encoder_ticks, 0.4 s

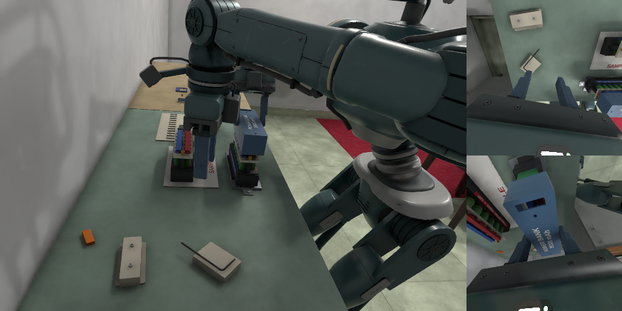R joints 72 42 -65 130 -90 82 -4, 330 -51 139, 0 43 -90, -100 1 1, 54. L joints 106 49 -96 103 -79 94 -141, 454 222 171, -1 1 -100, -25 -97 -1, 49. Torso joints 325. Base. Camera 488 665 417, -16 -87 -46, -99 12 11
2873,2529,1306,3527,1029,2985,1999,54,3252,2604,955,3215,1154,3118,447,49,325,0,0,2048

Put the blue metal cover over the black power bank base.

2871,2528,1305,3518,1026,2984,1990,44,3252,2604,955,3215,1154,3118,447,49,325,0,0,2048
